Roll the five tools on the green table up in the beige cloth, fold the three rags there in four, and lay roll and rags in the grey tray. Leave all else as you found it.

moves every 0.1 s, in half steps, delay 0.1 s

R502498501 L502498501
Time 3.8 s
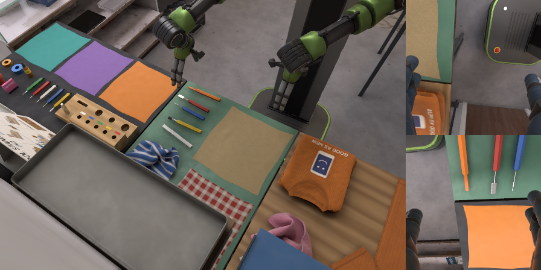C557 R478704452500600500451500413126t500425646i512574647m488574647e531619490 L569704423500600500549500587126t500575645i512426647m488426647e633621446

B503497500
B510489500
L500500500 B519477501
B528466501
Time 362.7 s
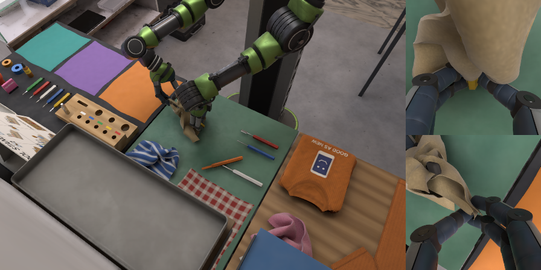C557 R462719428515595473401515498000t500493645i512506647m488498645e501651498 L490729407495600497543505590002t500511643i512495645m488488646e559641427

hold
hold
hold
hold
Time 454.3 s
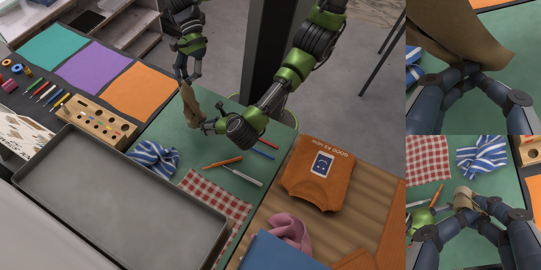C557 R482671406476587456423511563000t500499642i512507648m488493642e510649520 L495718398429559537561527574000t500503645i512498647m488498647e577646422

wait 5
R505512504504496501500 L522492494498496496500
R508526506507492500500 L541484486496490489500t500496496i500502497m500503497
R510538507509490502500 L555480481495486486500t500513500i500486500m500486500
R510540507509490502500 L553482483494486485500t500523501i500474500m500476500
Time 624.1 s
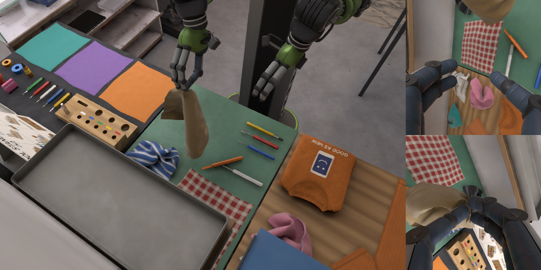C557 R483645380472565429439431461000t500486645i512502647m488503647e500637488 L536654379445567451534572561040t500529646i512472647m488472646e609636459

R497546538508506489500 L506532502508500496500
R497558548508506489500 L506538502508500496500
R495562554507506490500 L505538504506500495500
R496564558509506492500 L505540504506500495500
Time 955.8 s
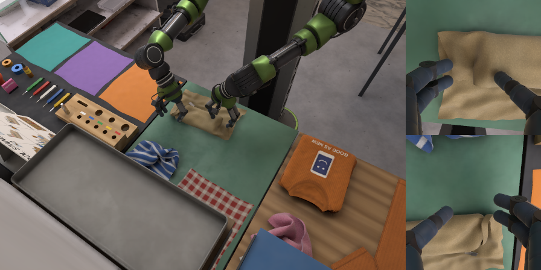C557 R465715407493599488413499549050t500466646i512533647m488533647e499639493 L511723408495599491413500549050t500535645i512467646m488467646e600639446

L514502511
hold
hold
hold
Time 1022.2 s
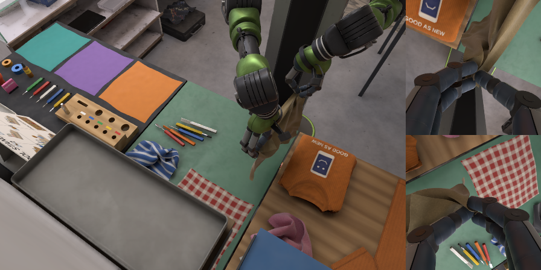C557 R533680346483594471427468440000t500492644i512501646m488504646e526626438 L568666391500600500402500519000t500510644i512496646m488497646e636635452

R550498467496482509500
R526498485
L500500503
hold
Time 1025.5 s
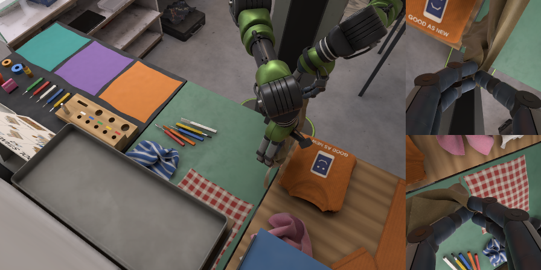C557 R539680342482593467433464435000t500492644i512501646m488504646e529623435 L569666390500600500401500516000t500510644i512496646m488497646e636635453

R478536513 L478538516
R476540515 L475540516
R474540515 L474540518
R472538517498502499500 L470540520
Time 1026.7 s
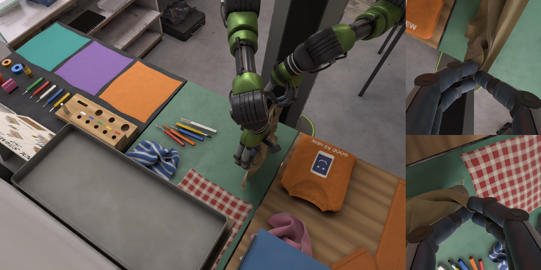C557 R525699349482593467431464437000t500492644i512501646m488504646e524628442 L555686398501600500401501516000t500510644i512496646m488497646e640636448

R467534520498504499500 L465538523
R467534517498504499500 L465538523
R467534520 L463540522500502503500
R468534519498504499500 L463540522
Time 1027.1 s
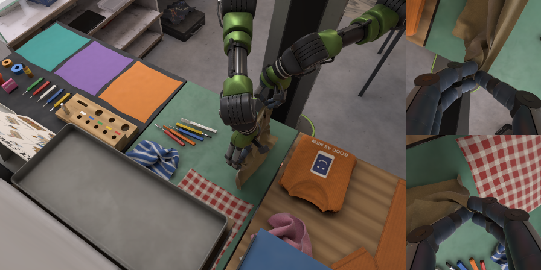C557 R519706353482593467429465439000t500492644i512501646m488504646e521629445 L548694402501600500401501516000t500510644i512496646m488497646e639636443

R468534519498504499500 L462540524499504502500
R468534519498506499500 L462540524
R468532519 L462538524500504500500
R471530518498504499500 L462538524
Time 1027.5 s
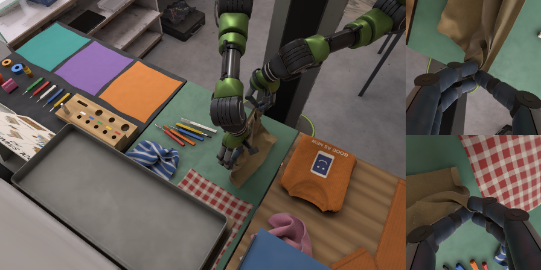C557 R513712356482593467427465441000t500492644i512501646m488504646e519630446 L541701406500600499402500518000t500510644i512496646m488497646e635637439

R472528517498504499500 L463538525
R474526515498504499500 L463536525502502501500
R476522515 L465536523
R476520515500504500500 L463534522500504500500
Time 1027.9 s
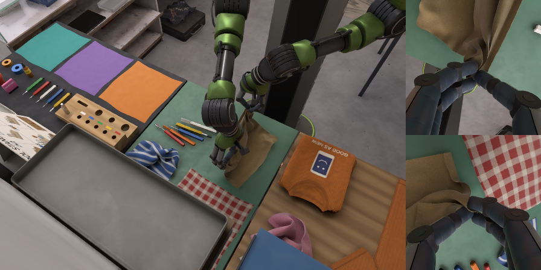C557 R508717358482593467425465443000t500492644i512501646m488504646e518630447 L534708410500600500402500519000t500510644i512496646m488497646e630638436

R480518513 L463534522
R482518511498504499500 L462532524499504502500
R482518511 L463534525
R483516510498504499500 L465532523
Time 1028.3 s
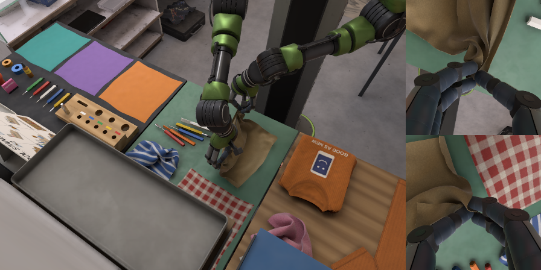C557 R505720360482593467424466444000t500492644i512501646m488504646e516630448 L528714413500600500402500521000t500510644i512496646m488497646e625639434

R486516509 L466532522502504501500
R487516510 L467532520
R488514509500502500500 L470532520500504500500
R487514508500504500500 L473530519
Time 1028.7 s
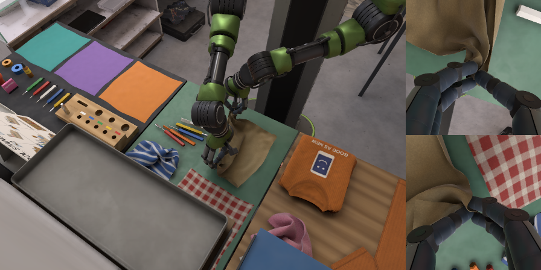C557 R502724362482593467423466446000t500492644i512501646m488504646e515630448 L521720417500600500403500523000t500510644i512496646m488497646e618639432

R491512506498504499500 L475530516500504500500t500489495
R492512504 L478528516
L486518512
R499502502
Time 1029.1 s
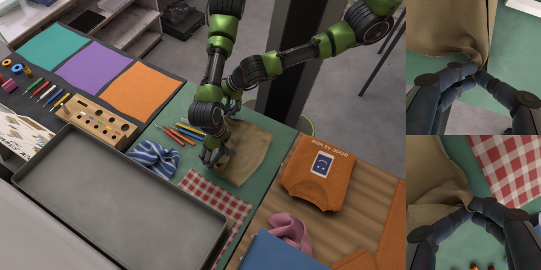C557 R500726363482593468422466447000t500491644i512501646m488504646e515630447 L517725419500600500403500524000t500510644i512496646m488497646e612638431

R500498500
L503500502
hold
hold
R498502499 L501506506
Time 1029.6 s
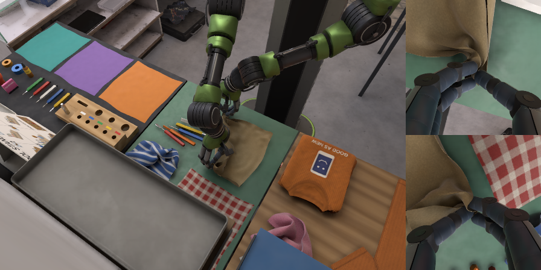C557 R500726363482593467422466447000t500491644i512501646m488504646e515630447 L516726419500600500403500524000t500510644i512497646m488497646e612638431

R497506498 L501512508
R497506498 L501512508
hold
hold
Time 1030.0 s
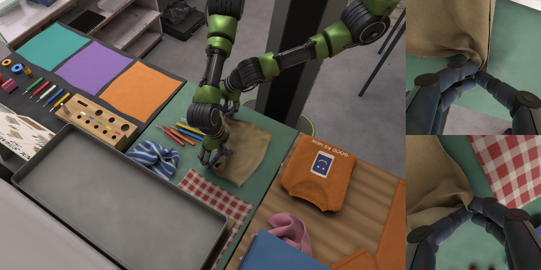C557 R499728363482593467422466447000t500491644i512501646m488504646e514629446 L516728420500600500403500524000t500510644i512497646m488497646e611638431

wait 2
Ri500490495 Li500509496m500509496
Rt500505498i500499498m500498498 Lt500496498i500502498m500501498
Rt500493500i500513500m500511500 Lt500507500i500489500m500489500
Rt500485502i500519501m500518501 L505498504t500513502i500481501m500481501
Rt500484502i500522501m500519501 Lt500514502i500481501m500481501
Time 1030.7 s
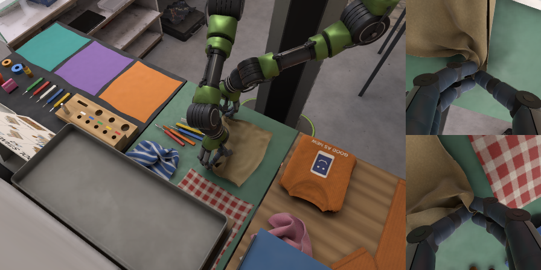C557 R499727363482593467422466447001t500489644i512506645m488508645e514629446 L516728420500600500403500525002t500512643i512493645m488493645e612638431

Rt500489501i500514501m500512501 Li500488501
Rt500496500i500506500 Lm500495500
Lt500501500
hold
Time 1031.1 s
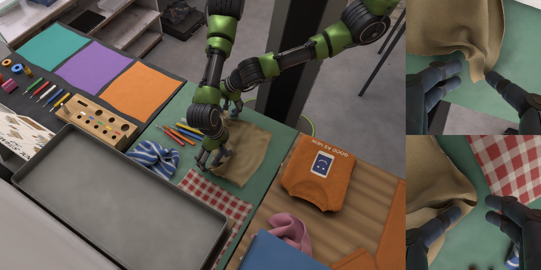C557 R499727363482593467422466447030t500476645i512523646m488523647e514629446 L517728420500600500403500525029t500524645i512478646m488477646e612638431

hold
L500498503
R500496503
hold
L503498502
hold
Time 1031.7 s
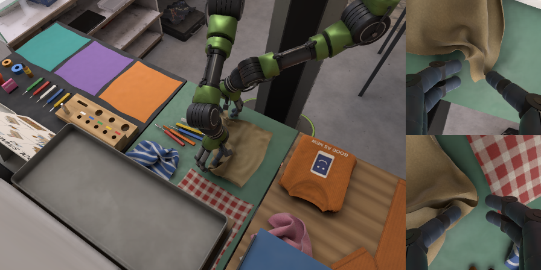C557 R499727363482593467422466447030t500476645i512523646m488523647e514630447 L517728421500600500403500525029t500524645i512478646m488477646e612638431

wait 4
R503498500
L500498500
hold
hold
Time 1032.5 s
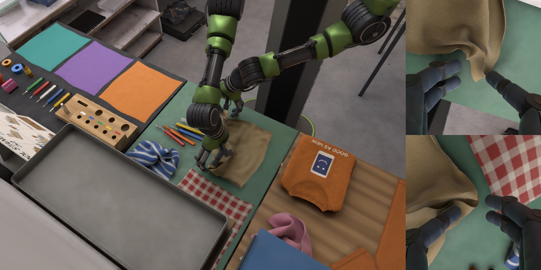C557 R499727363482593467422466447030t500476645i512523646m488523647e514629446 L517727421500600500403500525029t500524645i512478646m488477646e612638431

hold
R502488501 L502490501
R502480501 L502482501
R500474503 L503474502
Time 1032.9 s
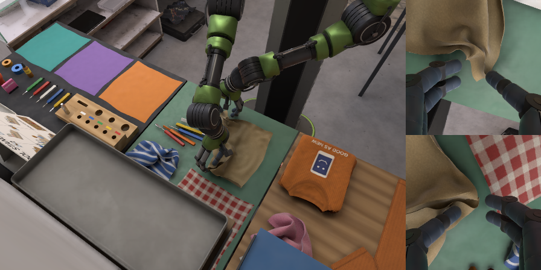C557 R499726363482593467422466447030t500476645i512523646m488523647e514630447 L517726421500600500403500525029t500524645i512478646m488477646e613638431

R500474503 L504474501
R502472501 L504472501
R502472501500502500500 L506472499
R499470504501510496500 L513468492500504500500
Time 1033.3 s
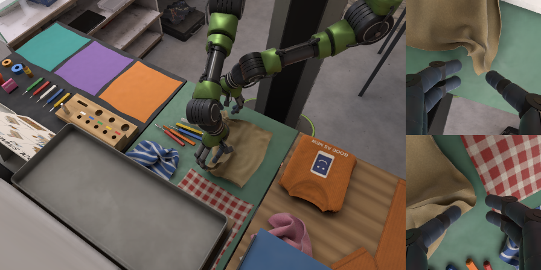C557 R499721363482593467422466447030t500476645i512523646m488523647e515631450 L517722421500600500403500525029t500524645i512478646m488477646e615639432

R495468506502518491500 L523464483500510500500
R488466509503524490500 L539458469500514500500
R485464514503526490500 L555456457500514500500
R481466518504528488500 L568456446500514500500
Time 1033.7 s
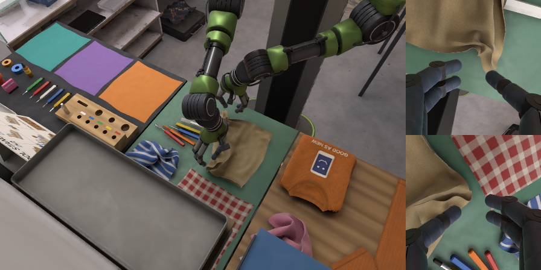C557 R498716364483594471414471457030t500476645i512523646m488523647e514632452 L523715416500600500405500531029t500524645i512478646m488477646e621639433

R479468521502528487500 L576462440500514500500
R478474519502528487500 L576470440500516500500
R481482518501528488500 L572478442498514499500
R484490518503528490500 L564486446496512492500
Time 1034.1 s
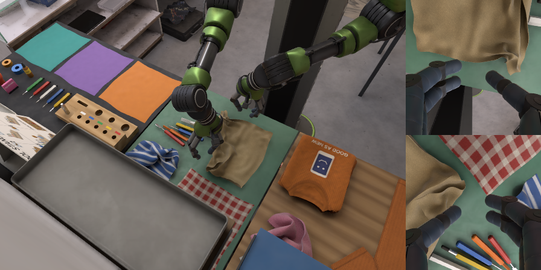C557 R494711367486596474407478470030t500476645i512523646m488523647e514633455 L534709406499600500408499538029t500524645i512478646m488477646e627639436

R487496518503528490500 L557494451492508484500
R489498514503528490500 L551498453490506480500
R489498514502528491500 L549502455489506479500
R491498516503528492500 L549502455489506479500
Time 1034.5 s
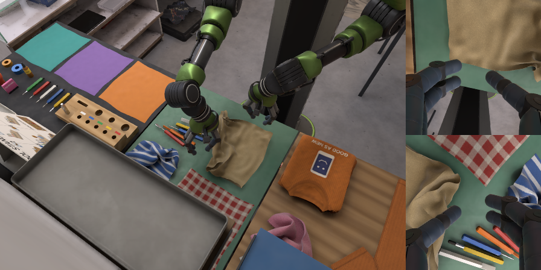C557 R492711370488597479402485488030t500476645i512523646m488523647e513634458 L545708396509600496410510543029t500524645i512478646m488477646e628638438

R491498516503528492500 L549502455489506479500
R494498515503528492500 L548504456490506477500
R494498515502528491500 L547506455490506477500
R495500516502528491500 L545510457490506477500
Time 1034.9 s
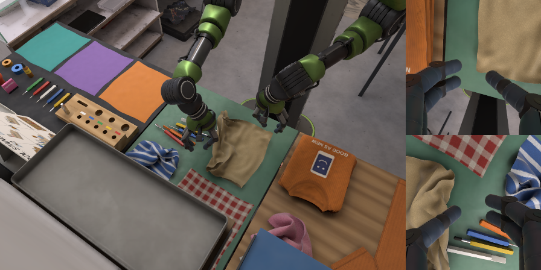C557 R490711373489598483401490505030t500476645i512523646m488523647e513634460 L554709388521597489414524546029t500524645i512478646m488477646e626639437

R495500514502526491500 L541510459489504479500
R497498510502518494500 L529508472
L515504486495502494500
hold
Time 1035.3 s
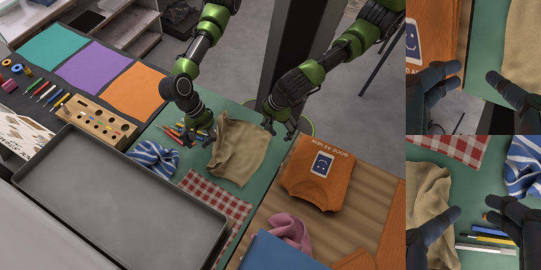C557 R489711374491599485402494516030t500476645i512523646m488523647e513635462 L560711382529594484418534546029t500524645i512478646m488477646e625639436

hold
hold
R502500501502504501500t500495500i500504500m500504500 L491500498503514502500t500505500i500495500m500495500
R504500501503506502500t500487500i500513500m500513500 L484500495505528506500t500513500i500486500m500487500
R506500499505508504500 L479500491508538509500t500521500i500479500m500479500
